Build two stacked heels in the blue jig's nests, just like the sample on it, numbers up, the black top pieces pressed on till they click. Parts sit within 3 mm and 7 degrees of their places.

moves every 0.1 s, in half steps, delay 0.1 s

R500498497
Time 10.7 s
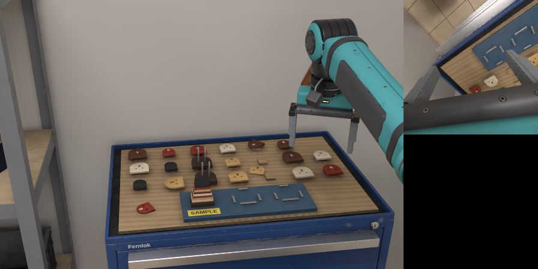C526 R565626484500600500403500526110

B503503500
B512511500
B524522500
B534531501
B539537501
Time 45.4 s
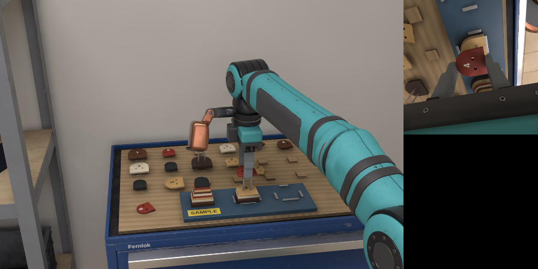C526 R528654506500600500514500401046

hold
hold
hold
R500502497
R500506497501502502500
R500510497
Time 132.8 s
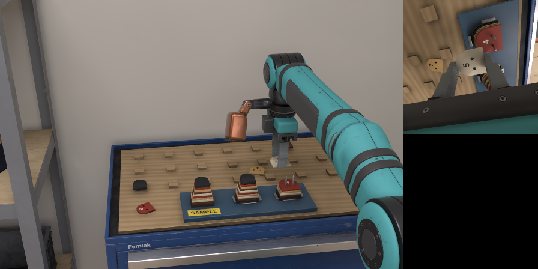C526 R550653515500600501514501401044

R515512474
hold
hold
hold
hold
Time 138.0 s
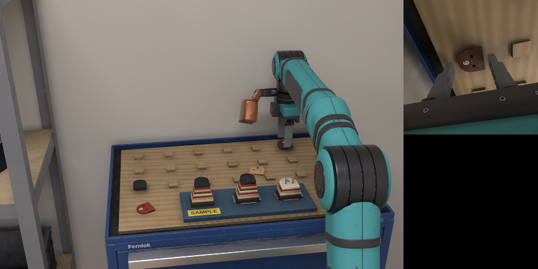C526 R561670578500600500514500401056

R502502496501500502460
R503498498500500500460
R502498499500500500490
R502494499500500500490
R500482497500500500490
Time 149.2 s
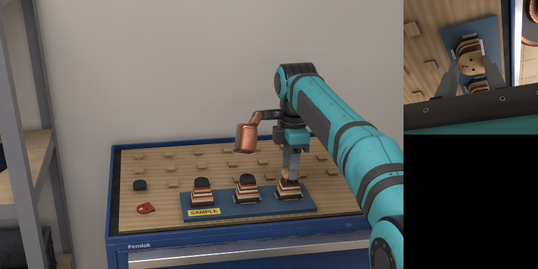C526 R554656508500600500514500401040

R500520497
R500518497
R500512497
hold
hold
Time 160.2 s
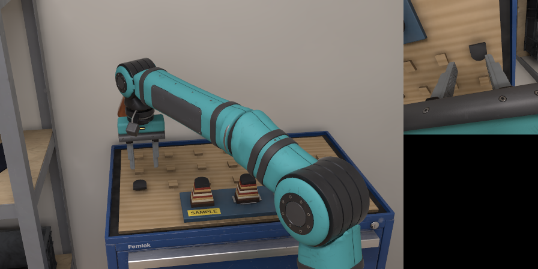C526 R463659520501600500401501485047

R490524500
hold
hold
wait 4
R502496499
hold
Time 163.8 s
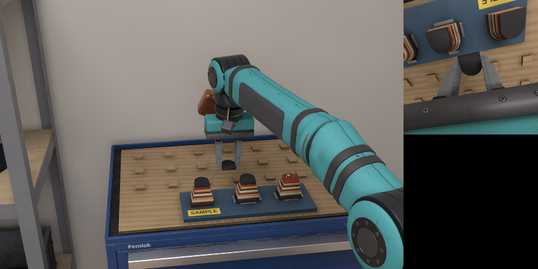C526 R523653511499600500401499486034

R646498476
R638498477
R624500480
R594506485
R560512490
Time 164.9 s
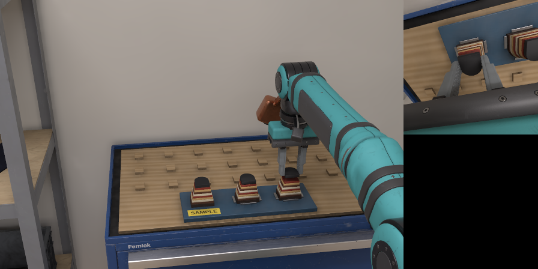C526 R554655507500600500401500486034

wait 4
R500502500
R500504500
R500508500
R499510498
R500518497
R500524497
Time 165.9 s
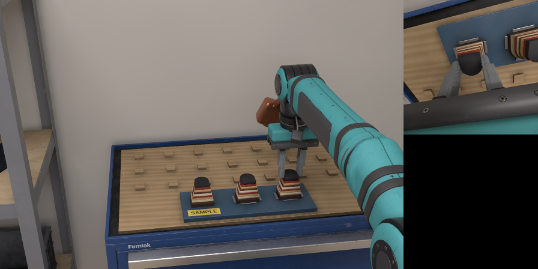C526 R554657507500600500401500486034

R500526497
R502530499
R500528500
R500524500
R500512500
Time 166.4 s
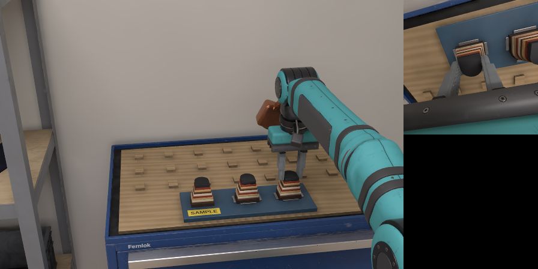C526 R554658507500600501401500486034

R500504500
R500502500
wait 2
R499496498
R499492498
hold
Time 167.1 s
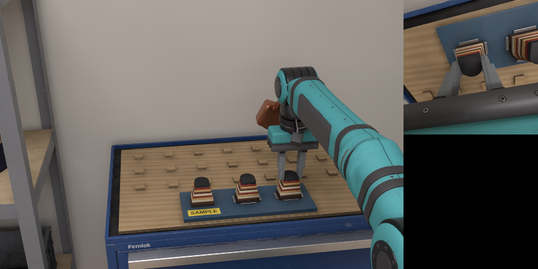C526 R554658507500600500401500486034

R500492497
hold
hold
hold
R500500497
R500502497500500500511
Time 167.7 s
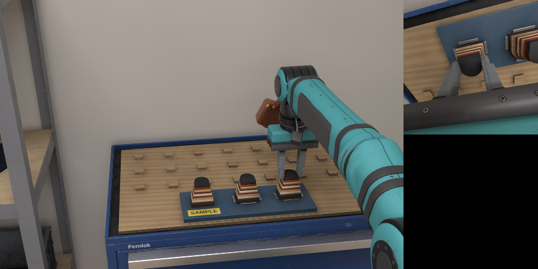C526 R554657507500600500401500486034

R500502497
hold
hold
R502496499
R502482499
R500462497
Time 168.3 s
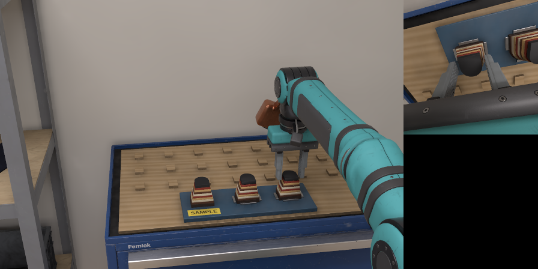C526 R554658507500600500401500486045

R500426497
R501396492
R504382475
R507388455
R508418444
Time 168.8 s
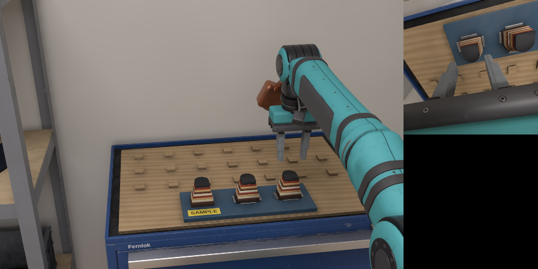C526 R554643506500600500401500486045

R508450447
R505478464
hold
hold
hold
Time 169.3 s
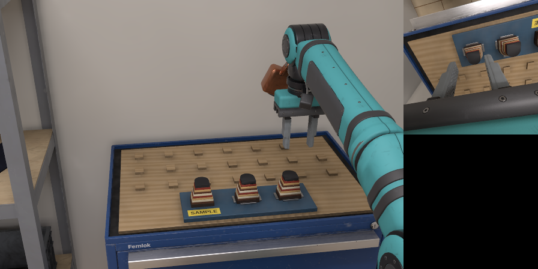C526 R556632497500600500401500486045

hold
hold
hold
hold
R500498497
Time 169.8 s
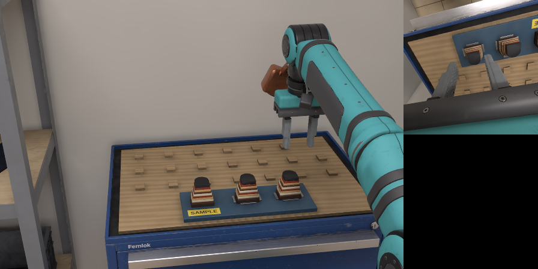C526 R556632497500600500401500486045

hold
hold
hold
hold
hold
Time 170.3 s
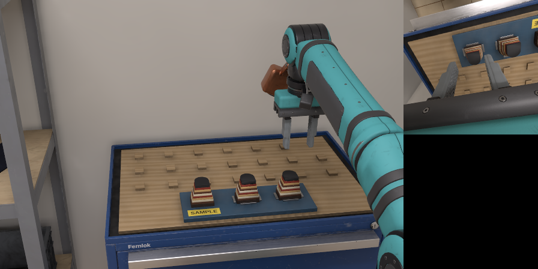C526 R556632497500600500401500486045

done
